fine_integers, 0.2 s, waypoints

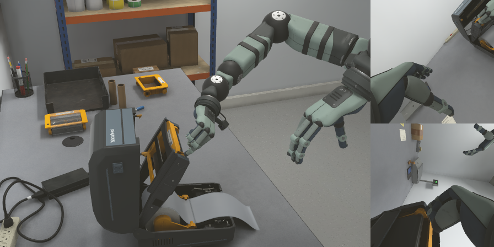R 624 -151 286, 76 24 -60, -6 95 31, 0, tips 18 37 67, 14 41 105, 5 37 63, -8 33 56. L 470 127 432, 0 0 -100, -100 0 0, 81, tips 13 10 103, 18 -89 104, 3 -89 105, -11 -90 102. Camera 878 685 844, -25 -84 -48, -96 29 -1
62429,-15060,28621,1039,22396,3903,0,1773,3686,6742,1436,4060,10474,470,3650,6264,-812,3349,5569,46980,12680,43236,-22203,22212,11,8060,1261,1027,10332,1776,-8898,10428,335,-8947,10526,-1057,-9014,10208

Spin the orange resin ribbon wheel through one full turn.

62891,-15172,28058,1073,22458,3839,0,1773,3696,6701,1425,4019,10494,477,3606,6334,-787,3322,5598,47129,12678,43154,-22212,22214,22,8060,1261,1027,10332,1776,-8898,10428,335,-8947,10526,-1057,-9014,10208
